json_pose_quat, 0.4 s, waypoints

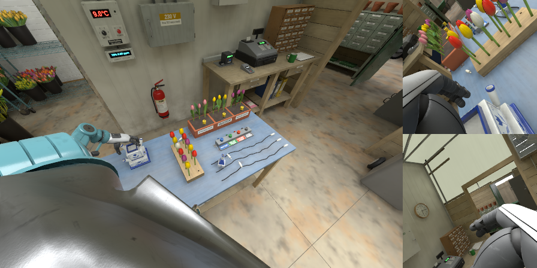R 435 -153 854, 57 79 -22, 81 -51 28, 96, tips 15 -12 123, 21 106 124, 4 106 125. L 215 628 156, 3 6 -100, -93 36 -1, 88, tips 15 4 125, 21 -104 125, 4 -96 125. Base. Head 34 49. Camera 83 44 777, 55 37 -75, 56 -83 0
{"right": {"position": [0.435, -0.153, 0.854], "rotation": [0.202, -0.637, -0.450, -0.592], "gripper": 0.096, "thumb": [0.015, -0.012, 0.123], "index": [0.021, 0.106, 0.124], "middle": [0.004, 0.106, 0.125]}, "left": {"position": [0.215, 0.628, 0.156], "rotation": [0.030, -0.565, 0.824, 0.017], "gripper": 0.088, "thumb": [0.015, 0.004, 0.125], "index": [0.021, -0.104, 0.125], "middle": [0.004, -0.096, 0.125]}, "base": [0.000, 0.000, 0.000], "head": [0.599, 0.849]}

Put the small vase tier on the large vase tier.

{"left": {"position": [0.127, 0.559, 0.192], "rotation": [0.024, -0.735, 0.678, 0.019], "gripper": 0.082, "thumb": [0.015, 0.002, 0.125], "index": [0.021, -0.099, 0.125], "middle": [0.004, -0.095, 0.125]}}
